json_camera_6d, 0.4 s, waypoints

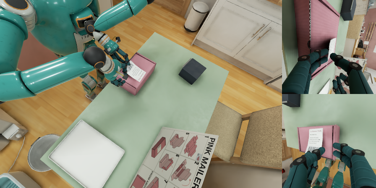R -89 -84 665, 27 15 95, -47 88 -1, 20, tips 0 -19 146, 12 18 146, -12 18 146. L -79 -168 739, 66 63 42, 59 -9 -80, 4, tips 0 11 145, 12 -10 147, -12 -10 146. Base. Camera 717, 10 -43 -90
{"right": {"position": [-0.089, -0.084, 0.665], "rotation": [0.842, 0.441, -0.311, -0.467, 0.884, -0.009], "gripper": 0.020, "thumb": [0.000, -0.019, 0.146], "index": [0.012, 0.018, 0.146], "middle": [-0.012, 0.018, 0.146]}, "left": {"position": [-0.079, -0.168, 0.739], "rotation": [0.471, -0.771, 0.429, 0.590, -0.085, -0.803], "gripper": 0.004, "thumb": [0.000, 0.011, 0.145], "index": [0.012, -0.010, 0.147], "middle": [-0.012, -0.010, 0.146]}, "base": [0.000, 0.000, 0.000]}

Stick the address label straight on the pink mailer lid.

{"right": {"position": [-0.089, -0.084, 0.665], "rotation": [0.842, 0.441, -0.311, -0.467, 0.884, -0.009], "gripper": 0.020, "thumb": [0.000, -0.019, 0.146], "index": [0.012, 0.018, 0.147], "middle": [-0.012, 0.018, 0.147]}, "left": {"position": [-0.084, -0.164, 0.751], "rotation": [0.471, -0.771, 0.429, 0.593, -0.083, -0.801], "gripper": 0.005, "thumb": [0.000, 0.011, 0.145], "index": [0.012, -0.010, 0.146], "middle": [-0.012, -0.010, 0.147]}, "base": [0.000, 0.000, 0.000]}
